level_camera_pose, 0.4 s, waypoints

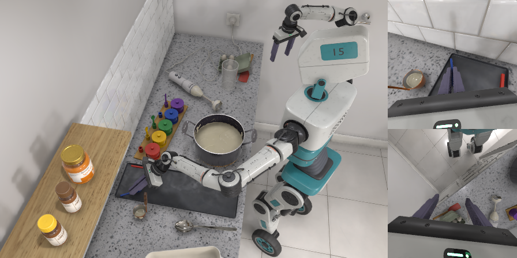R 437 1126 1412, -4 100 6, -86 0 -50, 85. L -292 1388 772, -69 68 -23, -32 0 95, 6. Base. Camera 2320, -1 77 63, 100 1 0
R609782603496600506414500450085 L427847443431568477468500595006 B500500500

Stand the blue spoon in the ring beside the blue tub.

L428842445432569477464496593000
